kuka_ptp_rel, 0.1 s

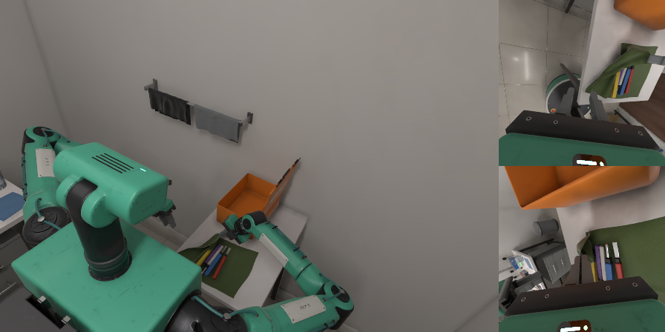R joints 62 32 -79 102 82 -56 63, 539 24 89, 0 62 -79, 1 -79 -62, 2. L joints 102 63 -123 128 -93 50 -117, 444 225 117, 6 -34 -94, 0 -94 34, 31. Torso joints 656. Base. Camera -138 -368 1063, 72 33 -61, 49 -87 10

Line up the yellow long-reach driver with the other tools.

R: PTP_REL {A1 1.18, A2 -1.29, A3 -0.53, A4 -0.72, A5 -0.57, A6 -1.72, A7 1.32}
R: GRIP(2.8)
L: PTP_REL {A1 0.83, A2 -1.19, A3 -1.22, A4 1.50, A5 -2.69, A6 -0.03, A7 3.81}
SET_torso({t1 -0.9})
